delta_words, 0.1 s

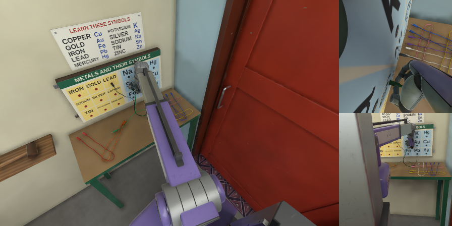R -259 668 810, -81 59 -1, 56 77 31, 0, tips 14 36 104, 19 59 103, 7 32 69, -8 28 64, -17 31 56. Base. Camera 855, 0 74 67, 100 0 0

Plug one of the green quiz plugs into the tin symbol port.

R right 0 tipaway 0 open 2t500493500i499507502m500500504r500500503l500500502 B500500500
